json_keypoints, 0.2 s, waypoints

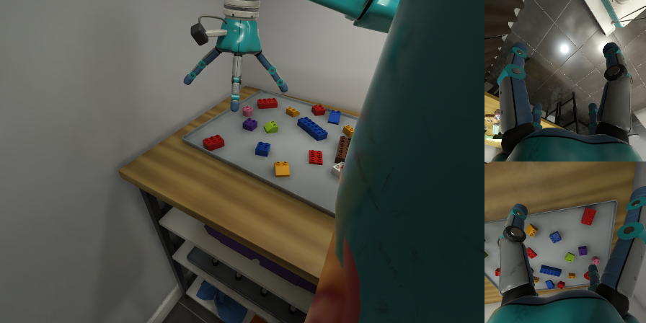R 374 -452 178, 4 8 -100, 53 -85 -4, 126, tips 0 -73 123, 96 0 108, 0 72 123, -96 0 108. L 99 519 185, 0 0 -100, 0 -100 0, 126, tips 0 73 123, 73 0 123, 0 -73 123, -73 0 123. Base. Head -58 40. Camera 120 -72 373, 41 -65 -64, -85 -53 0
{"right": {"points": [368.4, -461.5, 297.7, 335.2, -390.1, 181.3, 412.1, -514.2, 175.0], "thumb": [0.0, -72.6, 123.2], "index": [96.1, 0.0, 108.4], "middle": [0.0, 72.4, 123.3], "ring": [-96.0, 0.0, 108.5]}, "left": {"points": [98.5, 518.4, 305.4, 98.6, 445.6, 185.3, 98.5, 591.7, 185.6], "thumb": [0.0, 72.7, 123.1], "index": [72.8, 0.0, 123.1], "middle": [0.0, -72.8, 123.1], "ring": [-72.8, 0.0, 123.1]}, "base": [0.0, 0.0, 0.000], "head": [-1.011, 0.697]}

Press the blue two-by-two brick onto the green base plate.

{"right": {"points": [351.8, -481.0, 284.3, 325.5, -408.7, 166.8, 384.8, -542.1, 162.2], "thumb": [0.0, -72.5, 123.2], "index": [95.4, 0.0, 109.2], "middle": [0.0, 72.3, 123.3], "ring": [-95.4, 0.0, 109.2]}, "left": {"points": [98.6, 518.5, 305.4, 98.6, 445.7, 185.2, 98.6, 591.8, 185.5]}}
